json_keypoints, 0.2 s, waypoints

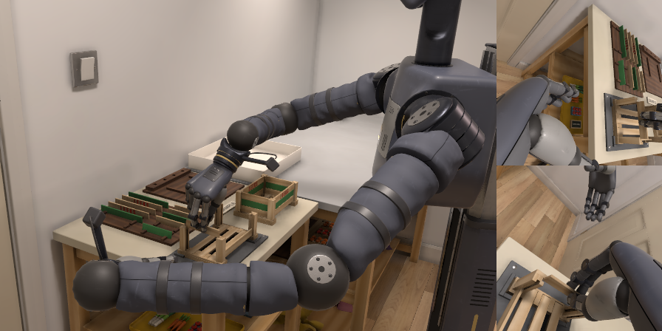R 507 63 98, 20 -1 -98, 43 90 8, 0, tips 15 39 125, 24 54 126, 7 55 125, -10 42 56, -22 42 51. L 567 279 112, -50 -83 -26, -81 33 49, 96, tips 15 12 123, 21 -106 124, 4 -106 125, -13 -107 122, -28 -104 102. Camera 314 1068 609, 9 -94 -34, -99 -11 4
{"right": {"points": [483.3, 64.3, 215.6, 502.7, 54.3, 97.2, 511.4, 72.3, 98.8], "thumb": [15.0, 39.4, 124.6], "index": [24.0, 53.5, 125.7], "middle": [6.6, 54.8, 124.9], "ring": [-9.8, 42.0, 55.9], "little": [-21.8, 42.0, 50.6]}, "left": {"points": [626.4, 378.9, 143.0, 520.0, 298.7, 140.3, 613.7, 260.2, 83.8], "thumb": [15.1, 12.0, 123.1], "index": [21.1, -105.7, 124.2], "middle": [4.0, -106.2, 125.3], "ring": [-12.5, -106.9, 121.5], "little": [-28.1, -104.4, 102.2]}}

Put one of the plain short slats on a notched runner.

{"right": {"points": [483.4, 64.4, 206.4, 502.8, 54.3, 88.0, 511.6, 72.6, 89.6], "thumb": [16.0, 49.4, 121.4], "index": [22.7, 48.4, 123.8], "middle": [5.7, 50.1, 122.5], "ring": [-10.4, 41.5, 56.5], "little": [-21.4, 42.0, 50.5]}, "left": {"points": [626.4, 378.9, 143.1, 520.0, 298.6, 140.4, 613.7, 260.2, 83.9]}}
